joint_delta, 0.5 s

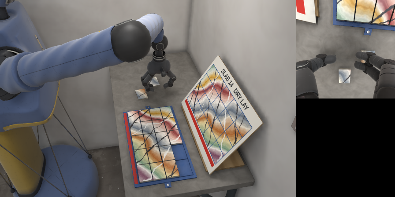R joints 118 22 -116 112 -66 18 -8, 687 -36 892, 0 0 -100, -99 -10 0, 48, tips 0 -36 159, 15 35 160, -15 35 160. Torso joints 556. Base. Camera 539 -1137 1810, 6 74 -66, 100 -10 -1

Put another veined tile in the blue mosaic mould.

R480409536460502508549500t500500500i500500500m500500500 B500500500
